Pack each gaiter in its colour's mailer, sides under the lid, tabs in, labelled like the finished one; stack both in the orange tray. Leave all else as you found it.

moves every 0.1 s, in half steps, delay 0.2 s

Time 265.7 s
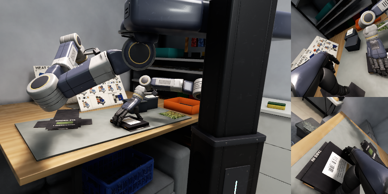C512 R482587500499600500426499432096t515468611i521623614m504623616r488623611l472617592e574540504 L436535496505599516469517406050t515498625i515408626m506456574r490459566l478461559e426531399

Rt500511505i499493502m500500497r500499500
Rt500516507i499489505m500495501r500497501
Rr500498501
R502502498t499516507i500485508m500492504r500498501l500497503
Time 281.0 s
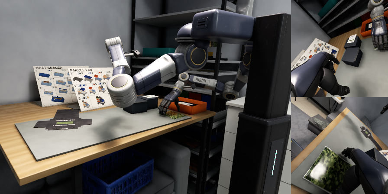C512 R543585551500600500424500435096t515476616i521618617m504618618r488619615l472615594e634548553 L470535517502599517488517402050t515498625i515408626m506456574r490459566l478461559e480531420

hold
R504504501
Rt500501501i500497502m500496503r500495503l500496503
Rt500504503i500491507m500494504r500494504l500495504
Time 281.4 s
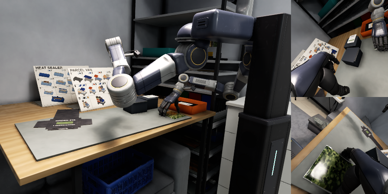C512 R543587551500600500424500435096t515476616i521618617m504618618r488619615l472615594e634549552 L470535517502599517488517402050t515498625i515408626m506456574r490459566l478461559e480531420

Rr500494504l500495504
Rt500504502m500492504r499494503l500495504
Rm500492504
R504506501t500503501m500492503
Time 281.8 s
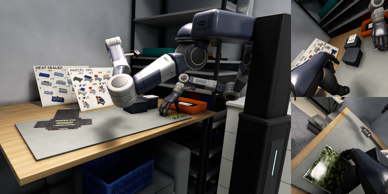C512 R543586551499600499424499435096t515479618i521612622m504617620r488613619l472610598e634549552 L470535517502599517488517402050t515498625i515408626m506456574r490459566l478461559e480531420

Rt500499500i500496502m500496501r500497502l500497502
Rt500503501i500494503m500495501r500494502l500495503
R508508499
R518506486t500506502i500492503m500493502r500499500l500497502
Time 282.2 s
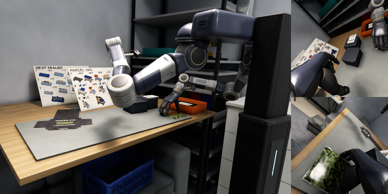C512 R542586550499600499424498435096t515480619i521610623m504616621r487609621l472606601e634549552 L470535517502599517488517402050t515498625i515408626m506456574r490459566l478461559e480531420

R530504472r501501500e523504495
R537506463t499505501r501498501
R538506459m502497501r501499500
R536506459
